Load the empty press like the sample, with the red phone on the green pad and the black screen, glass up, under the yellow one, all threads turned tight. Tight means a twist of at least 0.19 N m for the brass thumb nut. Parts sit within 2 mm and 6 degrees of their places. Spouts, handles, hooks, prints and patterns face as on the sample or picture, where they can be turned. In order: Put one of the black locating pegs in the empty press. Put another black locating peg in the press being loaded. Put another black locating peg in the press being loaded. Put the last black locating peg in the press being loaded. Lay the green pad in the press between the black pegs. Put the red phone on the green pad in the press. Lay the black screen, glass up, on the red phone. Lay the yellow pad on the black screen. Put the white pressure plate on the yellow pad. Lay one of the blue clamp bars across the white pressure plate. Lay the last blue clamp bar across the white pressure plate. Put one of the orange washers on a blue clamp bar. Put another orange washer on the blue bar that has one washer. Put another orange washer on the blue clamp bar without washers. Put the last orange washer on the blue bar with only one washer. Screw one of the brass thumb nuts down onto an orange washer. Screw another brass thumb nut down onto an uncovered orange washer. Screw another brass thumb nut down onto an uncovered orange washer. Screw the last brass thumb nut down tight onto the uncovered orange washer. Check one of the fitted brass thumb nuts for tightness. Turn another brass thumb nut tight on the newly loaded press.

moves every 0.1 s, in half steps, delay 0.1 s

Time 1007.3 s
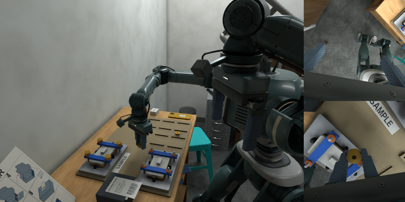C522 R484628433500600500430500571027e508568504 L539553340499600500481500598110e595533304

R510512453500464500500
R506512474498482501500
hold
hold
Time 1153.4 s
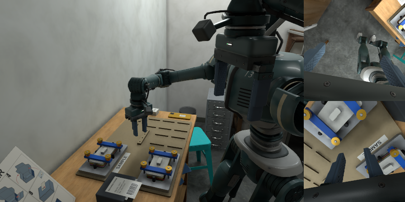C522 R483613439500600499424499435037e511574507 L539538340499600500481499598110e595518304

hold
hold
hold
hold
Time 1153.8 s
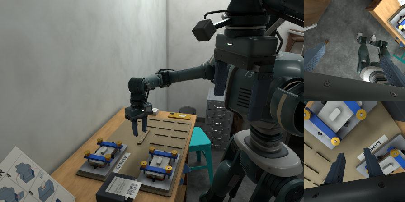C522 R483613439500600499424499435037e511574507 L539538340499600500481499598110e595518304

done
